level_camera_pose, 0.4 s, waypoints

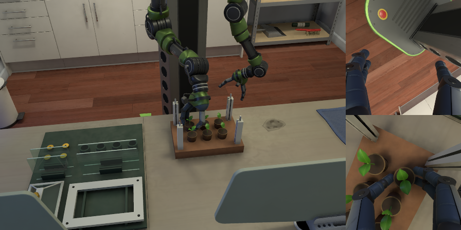R 46 829 956, -31 93 -22, -59 -1 81, 36, tips 0 -26 145, 12 27 146, -12 26 146. L 319 1078 1541, -31 94 14, -86 -34 38, 126, tips 0 75 145, 12 -74 147, -12 -74 147. Base. Camera 1640, -2 63 78, 100 3 0
R512707489469593478441499581036t500500500i500500500m500500500 L580770635469594514414466538126t500500500i500500500m500500500 B500500500

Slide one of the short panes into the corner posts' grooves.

R512707489469593478441499581050t500493500i500506500m500507500
